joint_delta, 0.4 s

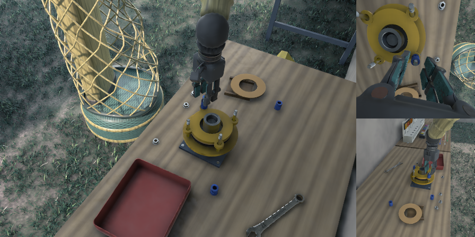R joints 109 1 -53 102 -105 51 40, 594 -639 159, -1 0 -100, -75 66 1, 36. Torso joints 769. Camera 626 -1288 815, -12 63 -77, 98 18 0

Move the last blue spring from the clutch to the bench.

R493501504498508493527500
